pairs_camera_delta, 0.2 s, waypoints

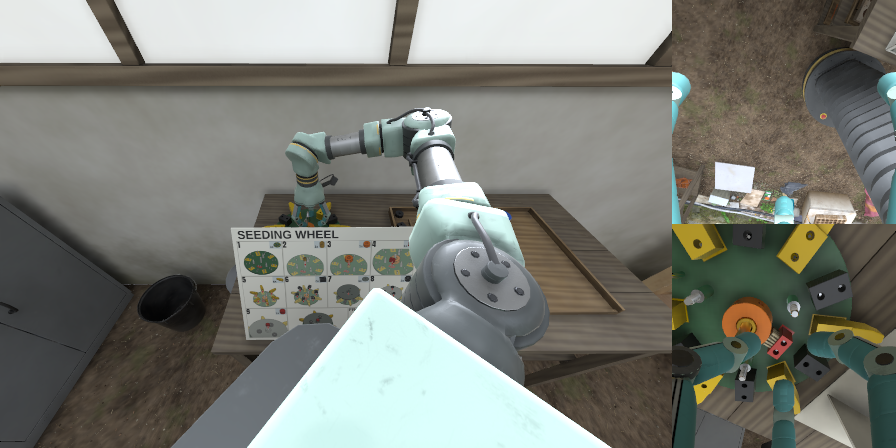R -78 -14 727, 0 70 72, 12 71 -69, 42, tips 0 -29 147, 25 14 147, -25 14 147. L -483 109 222, 0 69 72, 64 -55 53, 142, tips 0 82 147, 71 -41 147, -71 -41 147. Base. Head -50 46. Camera 1447, 0 -69 -72

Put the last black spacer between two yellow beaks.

R: position x=+83 y=-5 z=+13 rotation rx=-0.1 ry=-3.5 rz=-3.6 grip=+1 thumb thumb_x=+0 thumb_y=+0 thumb_z=+0 index index_x=+0 index_y=+0 index_z=+0 middle middle_x=-1 middle_y=+0 middle_z=+0 | L: position x=+0 y=+0 z=+0 rotation rx=+0.0 ry=+0.0 rz=+0.0 | base forward=+0 left=+0 turn_left=+0.0
